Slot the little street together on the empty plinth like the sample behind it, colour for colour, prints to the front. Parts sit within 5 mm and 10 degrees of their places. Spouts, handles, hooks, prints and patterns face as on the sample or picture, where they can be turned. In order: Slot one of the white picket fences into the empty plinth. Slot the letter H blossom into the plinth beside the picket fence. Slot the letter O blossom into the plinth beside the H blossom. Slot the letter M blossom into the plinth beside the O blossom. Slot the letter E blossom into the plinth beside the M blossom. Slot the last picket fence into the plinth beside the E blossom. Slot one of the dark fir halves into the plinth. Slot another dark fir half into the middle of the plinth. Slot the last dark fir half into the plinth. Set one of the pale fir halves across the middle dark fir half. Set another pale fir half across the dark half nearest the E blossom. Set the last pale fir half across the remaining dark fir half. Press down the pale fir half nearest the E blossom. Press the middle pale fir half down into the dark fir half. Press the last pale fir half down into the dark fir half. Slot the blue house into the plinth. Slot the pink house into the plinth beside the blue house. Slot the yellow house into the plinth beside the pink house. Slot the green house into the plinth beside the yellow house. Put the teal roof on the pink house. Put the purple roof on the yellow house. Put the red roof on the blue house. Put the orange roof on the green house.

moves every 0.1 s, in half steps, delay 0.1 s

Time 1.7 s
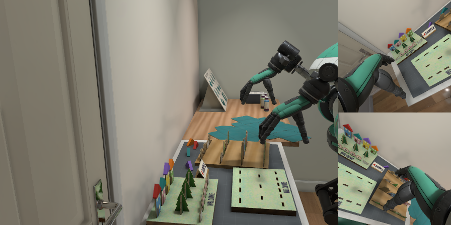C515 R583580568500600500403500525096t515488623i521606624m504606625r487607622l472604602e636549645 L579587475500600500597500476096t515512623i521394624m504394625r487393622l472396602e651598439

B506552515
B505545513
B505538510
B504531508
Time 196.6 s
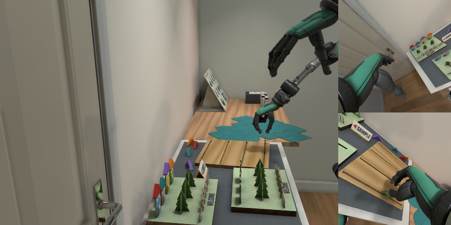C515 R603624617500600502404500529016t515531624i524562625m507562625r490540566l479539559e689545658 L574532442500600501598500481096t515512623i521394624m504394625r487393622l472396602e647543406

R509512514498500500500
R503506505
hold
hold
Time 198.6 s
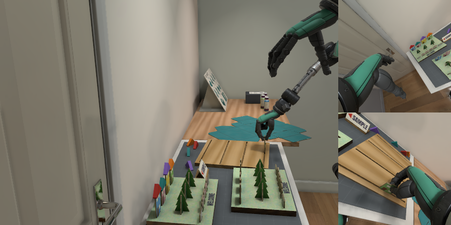C515 R605635621499600500405499530000t515540624i524554625m506554625r490540563l479539557e690546658 L574532442500600501598500481096t515512623i521394624m504394625r487393622l472396602e647543406

R498474498r500500497l500500498
R491466486m499494497r500500497l500500498
R480468467
R461472443500498502500r500501498l500501498
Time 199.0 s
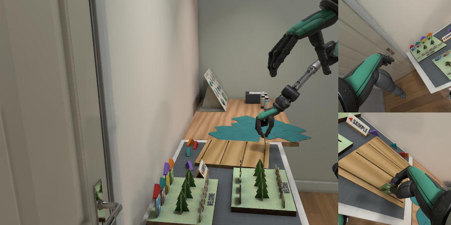C515 R604630620499600500405499530000t515539624i524553626m506554625r490540559l479540554e691545658 L574532442500600501598500481096t515512623i521394624m504394625r487393622l472396602e647543406

R448476426500496502500e434536493
R440482414500496502500
R435484407502496502500t502512496r499501499l500501498
R434490403502496502500
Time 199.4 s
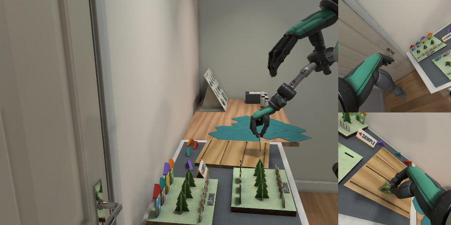C515 R595625607498600500404498528000t515539624i524553626m506554625r491541558l479541552e679551656 L574532442500600501598501481096t515512623i521394624m504394625r487393622l472396602e647543406

R434492403502496502500
R434496403500496502500r500501499e405544448
R434498405499496504500e408536442
R435502407501496504500e413532435
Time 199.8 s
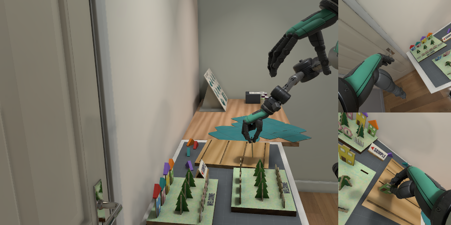C515 R582624587497600500403497525000t515539624i524553626m506554625r490541557l478542551e659562648 L574532442500600501598500481096t515512623i521394624m504394625r487393622l472396602e647543406

R440508412e424530433
R449510422501498504500
R460512439499498504500
R474516458500498502500
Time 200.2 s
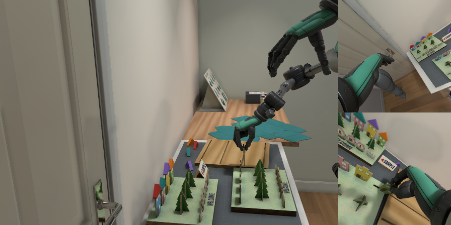C515 R568626567494600501403494523000t515539624i524553626m506554625r490542556l478542551e643568634 L574532442500600501598500481096t515512623i521394624m504394625r487393622l472396602e647543406

R482516476500498502500
R494512491
R498504498
hold
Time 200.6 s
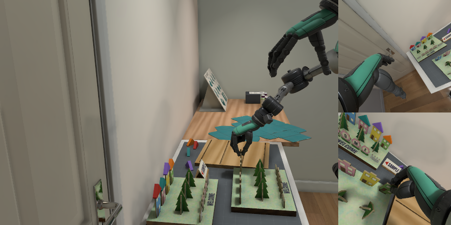C515 R565628563493600501403493522000t515539624i524553626m506554625r490542556l478542551e640571628 L574532442500600501598500481096t515512623i521394624m504394625r487393622l472396602e647543406

hold
R500504500500502502500
R500510500499504504500
R500510500501504504500
R500508502501502504500
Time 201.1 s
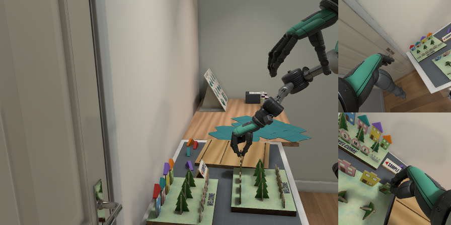C515 R565629563492600500403492523000t515539624i524553626m506554625r490542556l478542551e640572628 L574532442500600501598500481096t515512623i521394624m504394625r487393622l472396602e647543406

R500508502
R502512502
R502514500
R500516500
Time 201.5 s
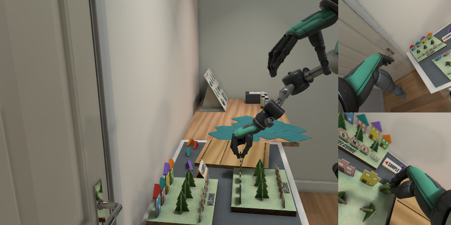C515 R565631563490600501403490524000t515539624i524553626m506554625r490542556l478542551e640573628 L574532442500600501598500481096t515512623i521394624m504394625r487393622l472396602e647543406

R500516500
R500512500i498493497r500501499
R500508500
hold
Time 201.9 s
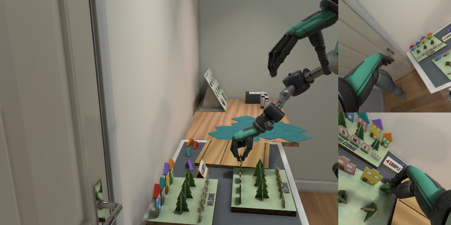C515 R565634563490600501403490524000t515539624i524553625m506554625r490542556l478542551e641574627 L574532442500600501598500481096t515512623i521394624m504394625r487393622l472396602e647543406

hold
Rt501509497i498495498m500496498
R500500500t500503499i499498499m500498499
Rt500499500i500501500m500501500
Rt500499500m500501500
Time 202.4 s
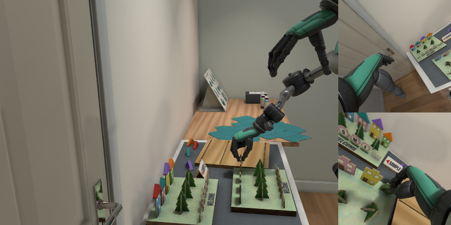C515 R565634563490600501403490524000t514539624i524553625m506554625r490543556l478542551e641574627 L574532442500600501598500481096t515512623i521394624m504394625r487393622l472396602e647543406

Rt500498500i500502500m500502500
Rt500498500i500502500m500503500
Rt501494500i500507500m500506500r500499502l500499501
R500494500
R500486500t501496500i500505500m500504500r500499505l500499504
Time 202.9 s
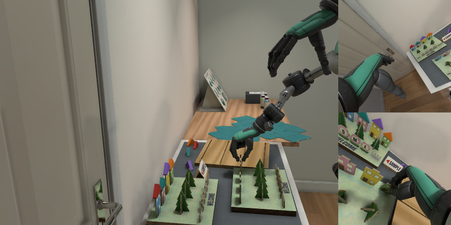C515 R565634563490600501403490524010t515534624i524558625m506559625r490542557l478541551e641574627 L574532442500600501598500481096t515512623i521394624m504394625r487393622l472396602e647543406

R500476500t500499500r500499504l501497505e494486507
R500470500r500499507l501498506
R500470500
R500476500r500499504l500501503
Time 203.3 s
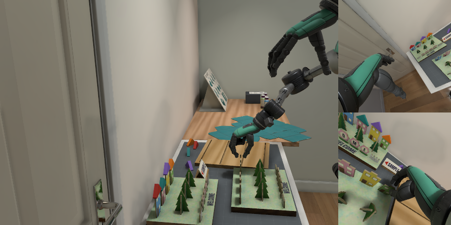C515 R565630563490600501403490524015t515532624i524562625m506562625r490541563l479539557e640572628 L574532442500600501598500481096t515512623i521394624m504394625r487393622l472396602e647543406

R500484500r500500502l500500502
hold
hold
hold
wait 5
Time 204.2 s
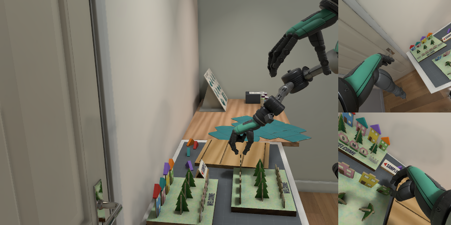C515 R565627563490600501403490524015t515532624i524562625m506562625r490540566l479539559e640571628 L574532442500600501598500481096t515512623i521394624m504394625r487393622l472396602e647543406

L500504500
Re498506502 L500510500e491514502
Re495510503 L500516500e489524504
Re495516505 L500520500e487530503
R500496500e495518505 L500524500e489530504
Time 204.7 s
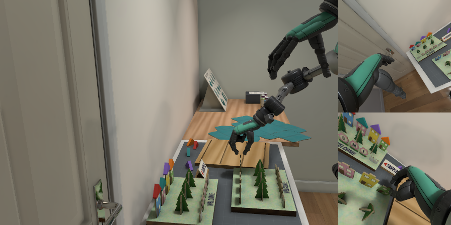C515 R565627563490600501403490524015t515532624i524562625m506562625r490540566l479539559e639572629 L574534442500600501598500481096t515512623i521394624m504394625r487393622l472396602e646546407

R500496500e493522507 L500530500e489536504
Re491526506 L500534500e489542504
R500496500e490530508 L500538500e487546503
Re488530508 L500540500e487548503
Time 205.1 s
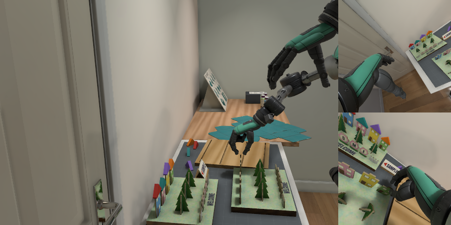C515 R565627563490600501403490524015t515532624i524562625m506562625r490540566l479539559e638576630 L574540442500600501598500481096t515512623i521394624m504394625r487393622l472396602e644554407

Re486532507 L500542500498500498500e485552505
Re487534505 L500544500e485554505
Re487534505 L500544500e485556505
Re485532505 L500544500e487558505
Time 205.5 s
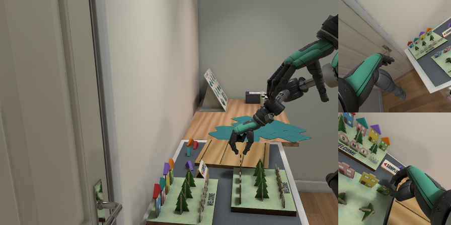C515 R565627563490600501403490524015t515532624i524562625m506562625r490540566l479539559e636583632 L573549442501600500598499481096t515512623i521394624m504394625r487393622l472396602e641565408

Re485534505 L500544500e487556505
Re483534503 L500544500e487556505
Re483534503 L500540500e485552505
R500500500e483530503 L502536500e485548505
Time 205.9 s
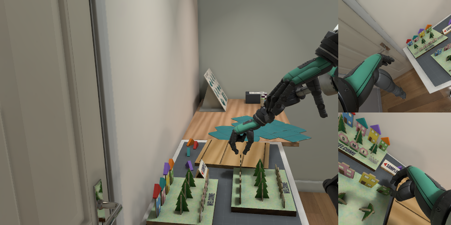C515 R565627563490600501403490524015t515532624i524562625m506562625r490540566l479539559e633590633 L573559442501600500598499481096t515512623i521394624m504394625r487393622l472396602e638577410

Re483528503 L502532500500500500500e487544503
Re485522501 L502528500e489538504
R500500500e488520500 L502524498e489532504
Re490514500 L500518498e491526504
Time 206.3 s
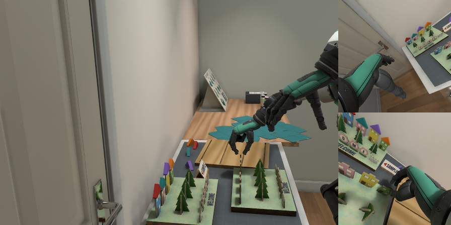C515 R565627563490600501403490524015t515532624i524562625m506562625r490540566l479539559e630596633 L573566442500600500598500481096t515512623i521394624m504394625r487393622l472396602e635586410

R500502500 L500514500e491522504
hold
L502502500
hold
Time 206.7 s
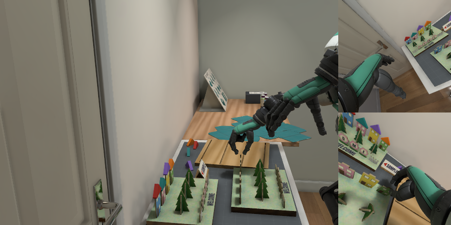C515 R565627563490600501403490524015t515532624i524562625m506562625r490540566l479539559e628598633 L573568442500600500598500481096t515512623i521394624m504394625r487393622l472396602e634590411

hold
hold
R494496507t500497500i500503500m500502500
R488488518498500498500t500496500i500504500m500504500
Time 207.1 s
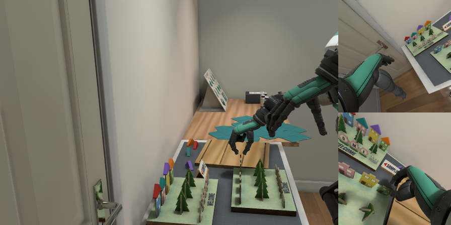C515 R565627563490600501403490524015t515532624i524562625m506562625r490540566l479539559e628598633 L574568442500600500598500481096t515512623i521394624m504394625r487393622l472396602e634590411

R477488534498498498500
R465492550
R452498566500496498500
R443502578500494498500
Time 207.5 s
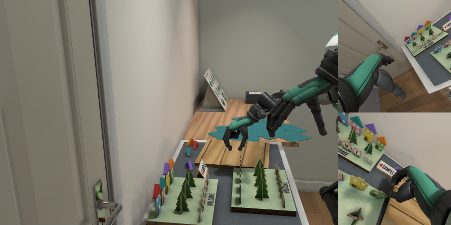C515 R559625570492600501403492523023t515528624i524566625m506566625r490540566l479539559e630596636 L574568442500600500598500481096t515512623i521394624m504394625r487393622l472396602e634590411

R437506587499494496500
R436510591499494496500
R434510591500494498500
R434514591500494498500
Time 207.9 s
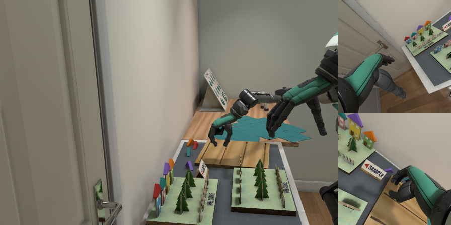C515 R547626588495600500402495519023t515528624i524566625m506566625r490540566l479539559e635594641 L574568442500600500598500481096t515512623i521394624m504394625r487393622l472396602e634590411

R434516591500496498500
R436518591500496498500e494490501
R437520589500494498500
R437522589500494498500
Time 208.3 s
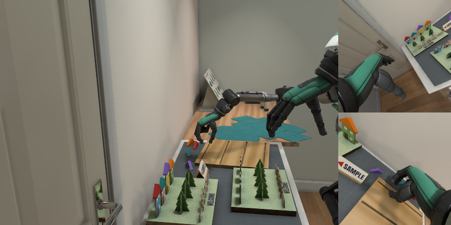C515 R533629606497600500401497515023t515528624i524566625m506566625r490540566l479539559e635593642 L574568442500600500598500481096t515512623i521394624m504394625r487393622l472396602e634590411

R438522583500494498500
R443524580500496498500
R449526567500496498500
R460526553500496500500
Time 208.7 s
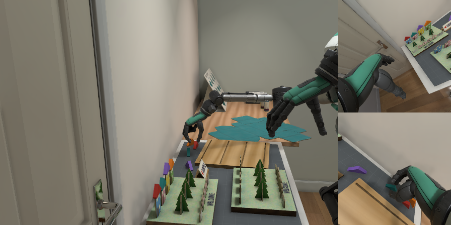C515 R522634621499600500401499511023t515528624i524566625m506566625r490540566l479539559e630592638 L574568442500600500598500481096t515512623i521394624m504394625r487393622l472396602e634590411

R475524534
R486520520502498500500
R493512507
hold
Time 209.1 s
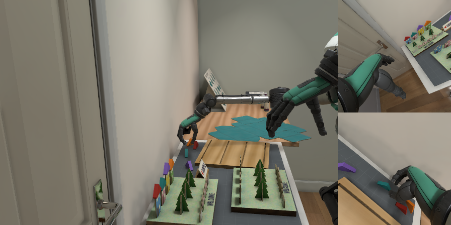C515 R516639630500600500400500509023t515528624i524566625m506566625r490540566l479539559e625592633 L574568442500600500598500481096t515512623i521394624m504394625r487393622l472396602e634590411

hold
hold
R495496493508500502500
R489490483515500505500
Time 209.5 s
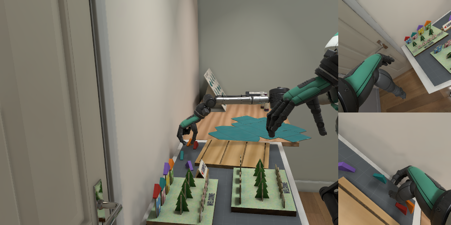C515 R516639630500600500400500509023t515528624i524566625m506566625r490540566l479539559e625592632 L574568442501600500598500481096t515512623i521394624m504394625r487393622l472396602e634590411

R481490472525500509500
R475498464530500512500
R472508459532498513500
R473514462532498513500
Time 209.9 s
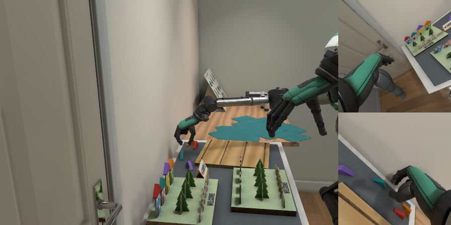C515 R511638625493598518401491508023t515528624i524566625m506566625r490540566l479539559e623592630 L574568442500600500598500481096t515512623i521394624m504394625r487393622l472396602e634590411

R481518472527500510500
R488518479521500508500e491502484
hold
R498502498
